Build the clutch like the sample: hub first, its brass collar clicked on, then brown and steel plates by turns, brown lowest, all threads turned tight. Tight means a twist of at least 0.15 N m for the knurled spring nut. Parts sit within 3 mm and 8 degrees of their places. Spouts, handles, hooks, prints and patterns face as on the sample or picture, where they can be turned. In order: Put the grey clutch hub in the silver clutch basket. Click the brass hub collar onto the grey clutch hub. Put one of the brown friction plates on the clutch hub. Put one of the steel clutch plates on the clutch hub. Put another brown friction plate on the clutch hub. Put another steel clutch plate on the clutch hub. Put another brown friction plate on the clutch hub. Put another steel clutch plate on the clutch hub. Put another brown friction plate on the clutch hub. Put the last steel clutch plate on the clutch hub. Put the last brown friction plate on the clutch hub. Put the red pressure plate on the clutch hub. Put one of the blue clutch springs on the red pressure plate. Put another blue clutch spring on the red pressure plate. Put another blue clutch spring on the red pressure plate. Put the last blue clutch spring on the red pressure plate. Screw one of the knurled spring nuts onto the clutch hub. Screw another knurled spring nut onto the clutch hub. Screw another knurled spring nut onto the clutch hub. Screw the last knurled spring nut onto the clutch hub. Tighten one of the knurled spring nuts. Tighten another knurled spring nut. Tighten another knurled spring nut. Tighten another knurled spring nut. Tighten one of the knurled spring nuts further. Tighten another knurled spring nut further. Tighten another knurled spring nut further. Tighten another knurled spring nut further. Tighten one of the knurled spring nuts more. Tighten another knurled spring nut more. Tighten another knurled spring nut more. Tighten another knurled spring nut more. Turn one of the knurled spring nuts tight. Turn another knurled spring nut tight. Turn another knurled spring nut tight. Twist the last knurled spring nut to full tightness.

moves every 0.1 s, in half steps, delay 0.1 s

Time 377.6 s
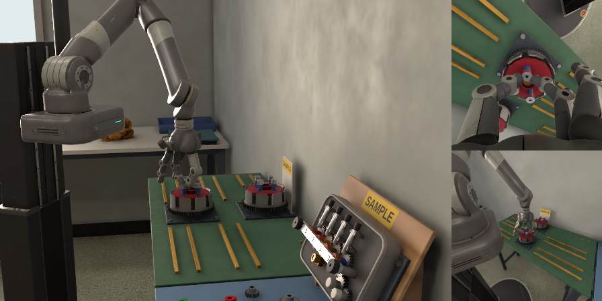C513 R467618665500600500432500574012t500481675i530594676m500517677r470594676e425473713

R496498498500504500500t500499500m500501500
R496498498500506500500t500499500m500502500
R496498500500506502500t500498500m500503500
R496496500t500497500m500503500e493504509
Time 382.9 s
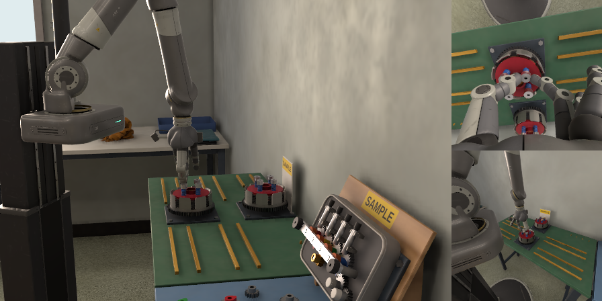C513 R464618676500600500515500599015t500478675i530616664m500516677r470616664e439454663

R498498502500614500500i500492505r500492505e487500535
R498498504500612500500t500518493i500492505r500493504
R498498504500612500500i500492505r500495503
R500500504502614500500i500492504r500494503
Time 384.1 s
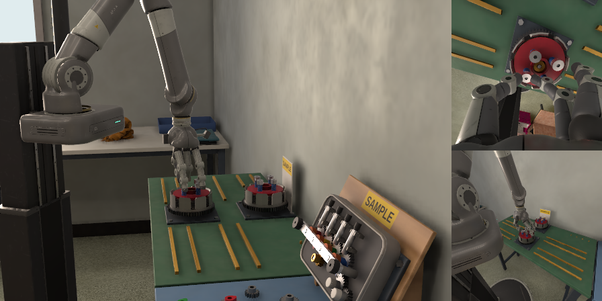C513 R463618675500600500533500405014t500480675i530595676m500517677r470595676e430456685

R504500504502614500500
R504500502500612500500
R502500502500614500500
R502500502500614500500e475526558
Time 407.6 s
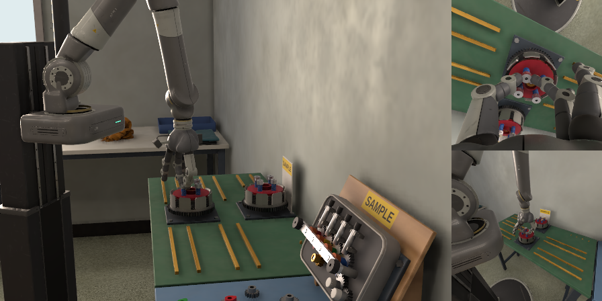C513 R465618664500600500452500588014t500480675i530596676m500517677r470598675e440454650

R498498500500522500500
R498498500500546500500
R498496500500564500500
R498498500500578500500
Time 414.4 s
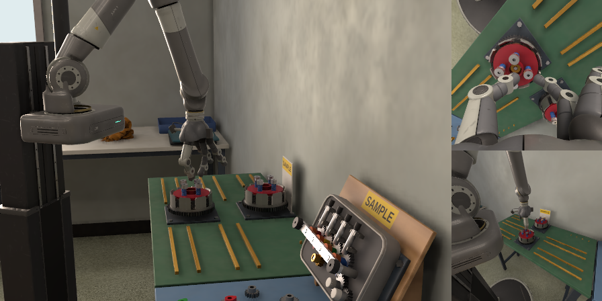C513 R475614676500600500551500586027t500474676i530623659m500524678r470622659e437454665

R502518502500490500500
R500518500
hold
R500502500
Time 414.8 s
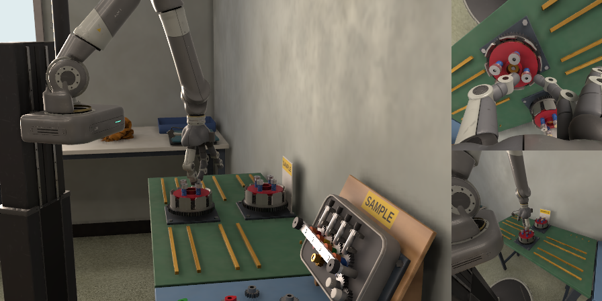C513 R475618677500600500540500592027t500474676i530622659m500524678r470622659e441456665

hold
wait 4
R500500498
R500502498
R500502500
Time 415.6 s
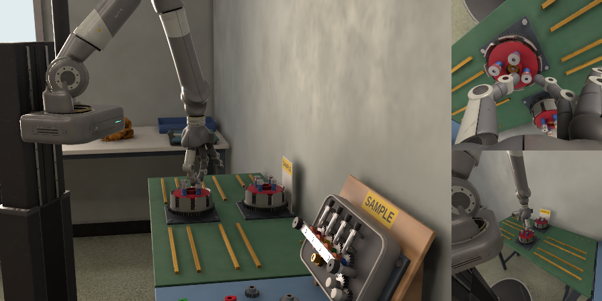C513 R475618677500600500540500592027t500474676i530622659m500524678r470622659e441457665

hold
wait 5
R500502500
hold
hold
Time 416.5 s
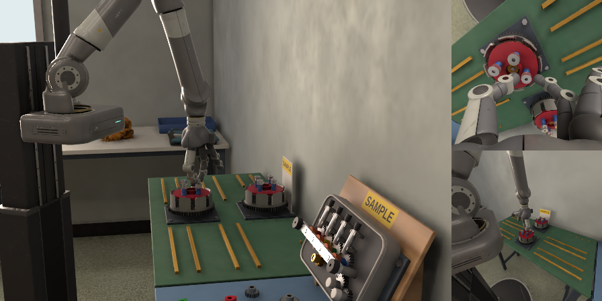C513 R475618677500600500540500592027t500474676i530622659m500524678r470622659e441457666

hold
Rt500504500i500502498m500497500r500503497
Rt500510500m500490500
Rt500505499i500501499m500492498r500502499
Rt500512496i500499501m500482493r500499501
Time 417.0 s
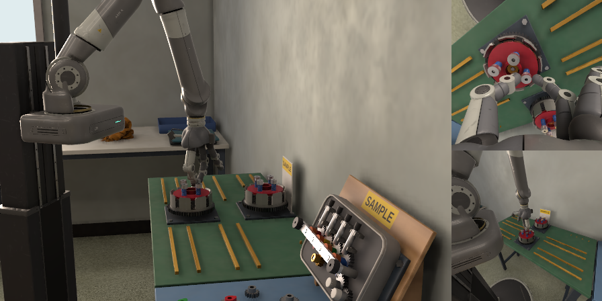C513 R475618677500600500540500592019t500478676i530622660m500519678r470622660e441457666

Rt500519491i500495504m500472486r500495504
Rt500521490i500493506m500469484r500492506
Rt500523490i500492506m500468484r500492506
Ri500492506r500492506
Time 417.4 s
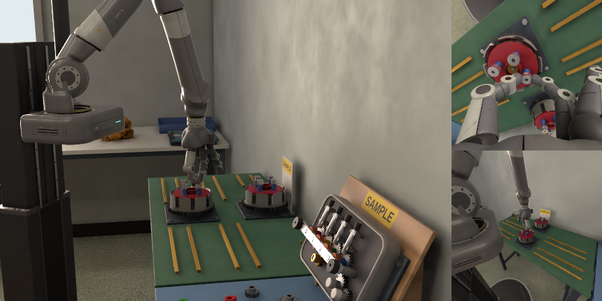C513 R475619677500600500540500592015t500479675i530616665m500517676r470616664e442457666

Ri500493505r500492505
Rr500492505
Ri500498501r500492505
R502498500500504500500r500492505
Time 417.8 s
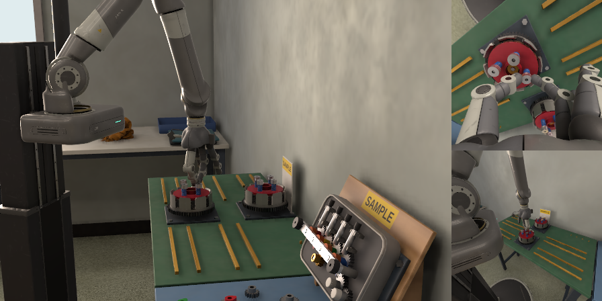C513 R475619677500600500540500592014t500480675i530608670m500517676r470607670e442457666

R502498500500522500500i500499501r500493504
R502496500500544500500i500496502r500496502
R502498500500566500500
R502498500500580500500i500498501r500498500
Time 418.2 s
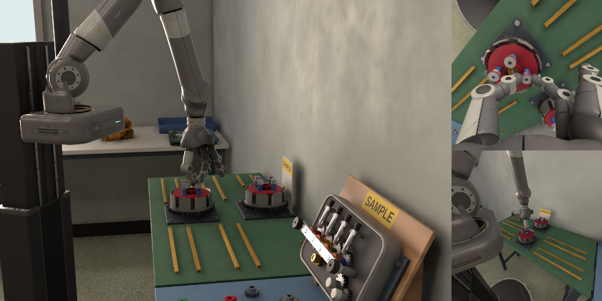C513 R475619677500600500561500579014t500480675i530605672m500517676r470599675e441457667

R500498500500584500500i500497502m500469485r500498501
R500498500500586500500i500496502r500497501
R502498498500586500500i500497501r500497501
R502498498500584500500
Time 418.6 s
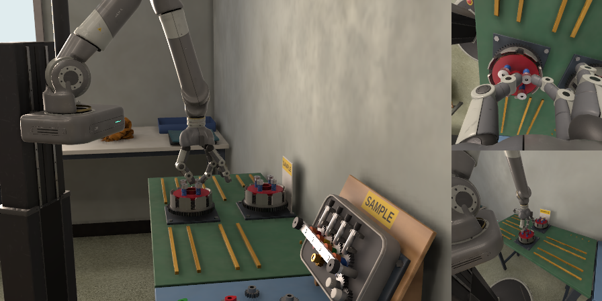C513 R475619677500600500597500525014t500480675i530601674m500517677r470596676e439457672

R500498498500586500500i500498501
R500498498500586500500i500496502e485504537
R500498498500586500500
R500498500500584500500
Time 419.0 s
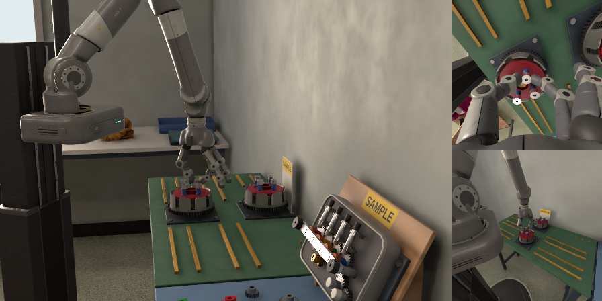C513 R475619677500600500591500460014t500480675i530598675m500517677r470594676e437458679

R500498498500584500500
R500498498500586500500
R500498498500586500500
R500498498500584500500
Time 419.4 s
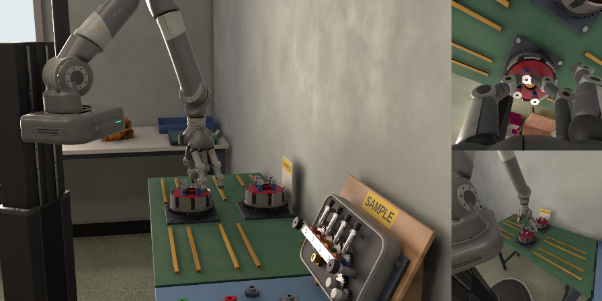C513 R475619677500600500547500412015t500479675i530596676m500517677r470594676e435460687

R500498498500584500500
R498500498500586500500
R498500498500586500500
R498498498500584500500
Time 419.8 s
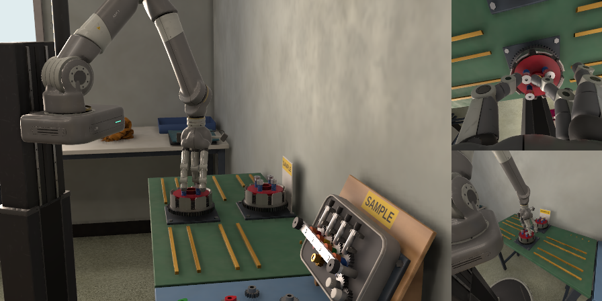C513 R475619677500600500483500401015t500479675i530596676m500518677r470594676e431463695

R498498498502572500500t500520491i500498500m500472486
R500498498500556500500t500521491m500470486
R504500496500530500500t500522490i500499500m500469485
R502500498500510500500e497504508
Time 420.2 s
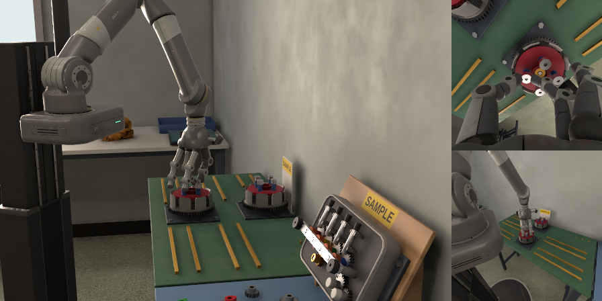C513 R475619677500600500439500421014t500480675i530594676m500517677r470594676e428466702

Re497502506
hold
R500498498500500500500
R500498498500510500500
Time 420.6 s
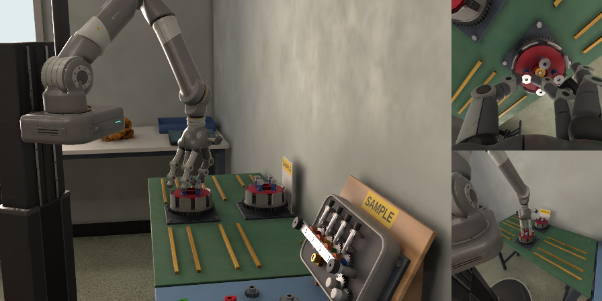C513 R475619677500600500437500422014t500480675i530595676m500517677r470594676e428467704

R500500498500522500500
R500500498500534500500
R500500498500542500500
R498500498500546500500
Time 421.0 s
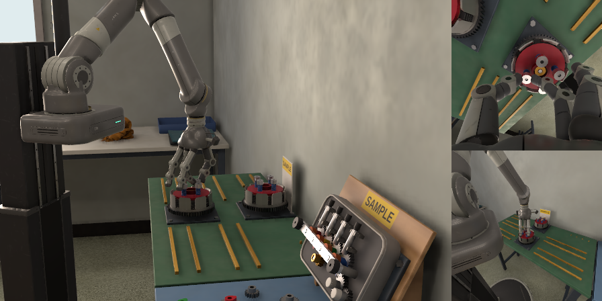C513 R475619677500600500423500436014t500480675i530595676m500517677r470594676e427468706

R498500500500546500500
R496500502502538500500
R496500504502528500500
R497500506500516500500
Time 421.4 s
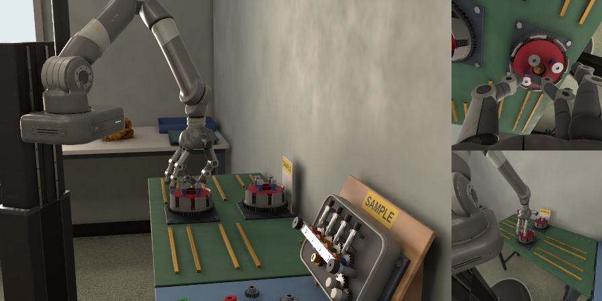C513 R476618676500600500407500463013t500481675i530595676m500517677r470594676e426470710

R497500506
hold
hold
R497500506502504500500t500526487m500461477
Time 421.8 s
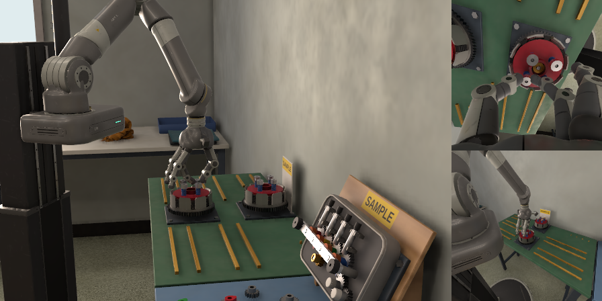C513 R476618676500600499406500467013t500481675i530595676m500517677r470594676e425471711

R497500506502510500500t500528486m500459475
R497500506502516500500
R497500508500518500500
R497500508500520502500
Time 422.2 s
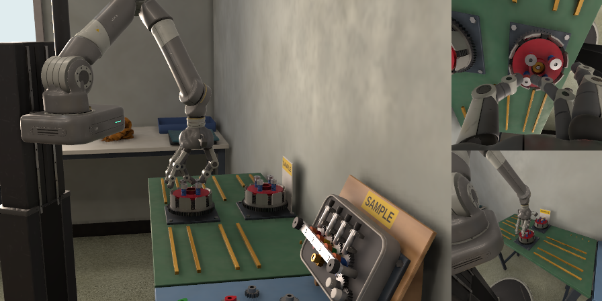C513 R476619676501600500403500476013t500481675i530595676m500517677r470594676e425472711

R497500508502520500500
R497500508502516500500
R497500508502512500500
R497500510502508500500
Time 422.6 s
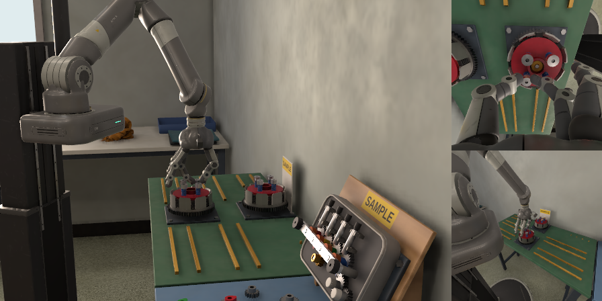C513 R475618675500600499401500488012t500481674i530595676m500517677r470594676e424473713

hold
hold
hold
R497500512502504500500t500514494m500478490
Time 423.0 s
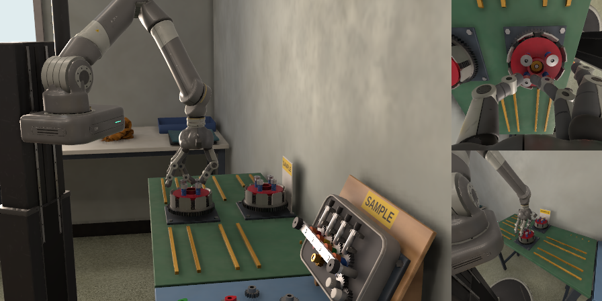C513 R475618675500600500400500491012t500481674i530595676m500516677r470594676e424473713

R497500512502508500500t500499500m500499500
R497498512500506500500t500498500m500501500
R499498510500504500500t500498500m500502500
R499496508502500500500t500497500m500503500
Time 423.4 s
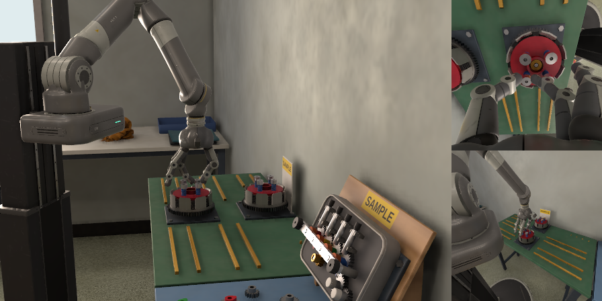C513 R475618676500600499400500495017t500478675i530595676m500518677r470594676e423473714

R499492506502492500500t500495500i500509496m500506500r500509496
R498488502500468500500t500494500i500519490m500507500r500517491
R498484500500442500500t500496501i500520488r500517490
R498484498500418500500i500516489m500502501r500516489
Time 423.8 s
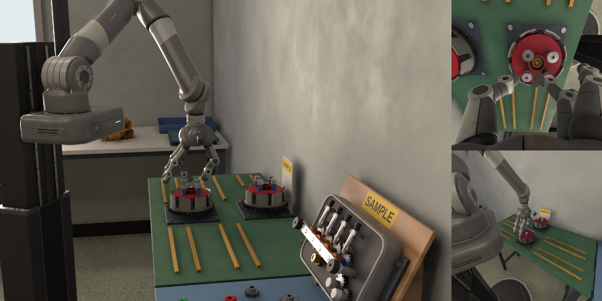C513 R475616677500600500402500479028t500473675i530608670m500525677r470606671e423471712

R500488498500400500500i500512491r500514490
R498494498500392500500i500509493r500510492
R494498499500390500500r500506495
R488498497500392500500i500502498
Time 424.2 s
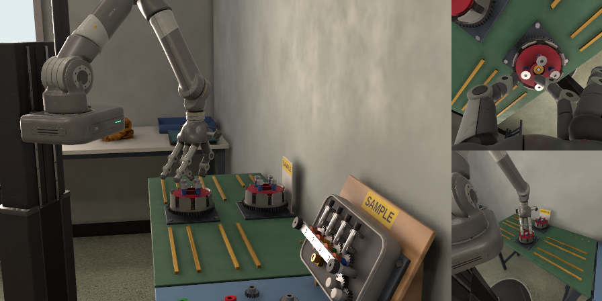C513 R475614677500600500445500416030t500472676i530623658m500526678r470622660e425463701

R484498497500392500500t500501500m500499500
R480500498500392500500r500505496
R476500496500392500500i500503497
R476498496500392500500r500503497
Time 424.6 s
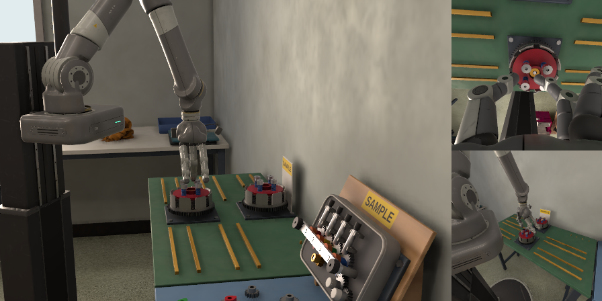C513 R471614676500600500526500403029t500473676i530622659m500525678r470623659e428457689

R476498496500392500500
R478500498500392500500
R480500498498394500500
R486500497498394500500
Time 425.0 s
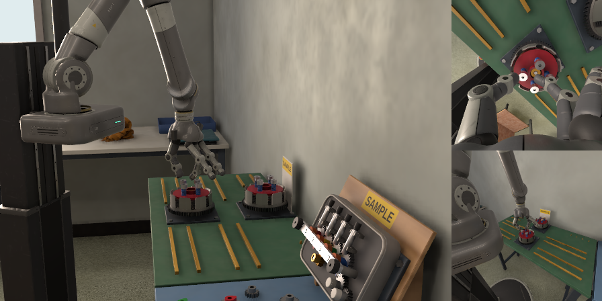C513 R466614675501600500590499456029t500473676i530622659m500525678r470625657e429453678

R492500499500392502500e510496471
R496500498500392502500
R498502500500392500500
R498506500500392500500
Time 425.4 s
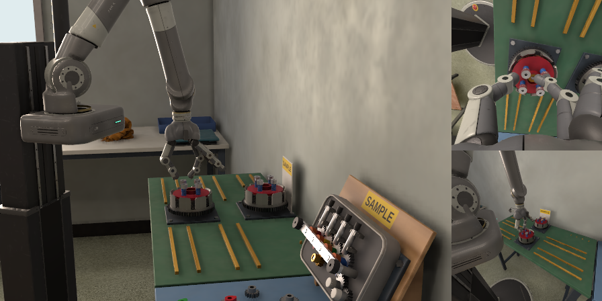C513 R464614675500600500593500538029t500473676i530622659m500525678r470625657e431451671

R500512500500396500500
R500520500500412500500
R500522500500434500500
R500512500500464500500
